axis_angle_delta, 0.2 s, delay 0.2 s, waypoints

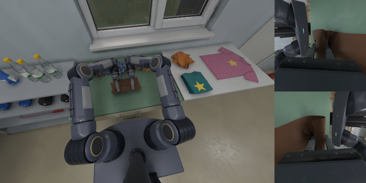R 436 -47 795, -84 5 -53, -53 0 85, 32. L 436 70 795, -85 -5 -53, 53 -1 -85, 29. Base. Head -10 60. Camera 40 -12 1432, 49 -9 -87, -18 -98 0

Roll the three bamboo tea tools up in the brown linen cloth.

right position: 0.0 -0.1 0.0; rotation: -0.07 1.00 0.00 2.1; gripper: 3.0
left position: 0.0 0.0 0.0; rotation: 0.21 0.98 -0.05 2.0; gripper: 2.5
base: 0.0 0.0 0.0
